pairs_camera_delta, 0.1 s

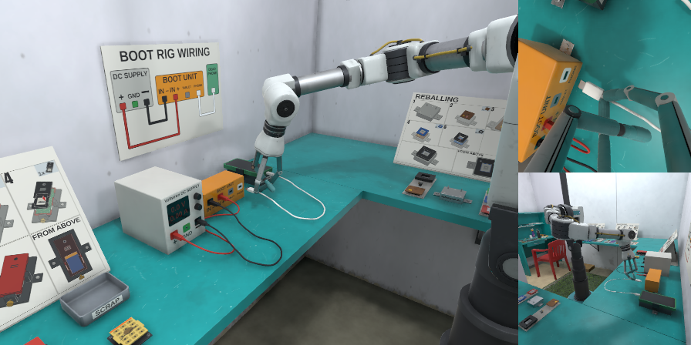R -6 54 1028, -22 80 56, 70 52 -48, 29, tips 0 53 155, 6 1 195, -4 2 194. Base. Camera 487, -1 -93 -38

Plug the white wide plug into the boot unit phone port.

position x=-4 y=-1 z=+3 rotation rx=-0.1 ry=-0.6 rz=-0.1 grip=+3 index index_x=-11 index_y=-1 index_z=-4 middle middle_x=+14 middle_y=-3 middle_z=-6 | base forward=+0 left=+0 turn_left=+0.0
